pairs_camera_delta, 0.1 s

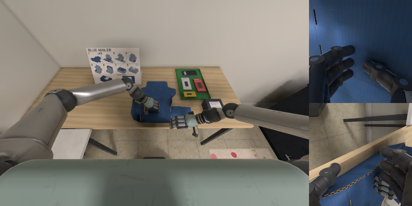R 137 147 666, -75 37 56, -67 -41 -62, 64, tips 0 -42 145, 23 40 147, 0 40 147, -23 40 147. L 3 53 780, 49 49 72, -87 25 43, 12, tips 0 12 142, 23 -18 146, 0 -18 147, -23 -18 147. Base. Head 0 56. Camera 698, 0 -56 -83

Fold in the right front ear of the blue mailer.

R: position x=+0 y=-1 z=+1 rotation rx=-0.1 ry=-0.1 rz=+0.0 grip=+1 thumb thumb_x=+0 thumb_y=+0 thumb_z=+0 index index_x=+0 index_y=+0 index_z=+0 middle middle_x=+0 middle_y=+0 middle_z=+0 ring ring_x=+0 ring_y=+0 ring_z=+0 | L: position x=+0 y=+8 z=+10 rotation rx=-0.2 ry=-0.3 rz=+0.1 grip=+34 thumb thumb_x=+0 thumb_y=+33 thumb_z=+7 middle middle_x=+0 middle_y=+0 middle_z=-1 ring ring_x=+0 ring_y=+1 ring_z=-1 | base forward=+0 left=+0 turn_left=+0.0
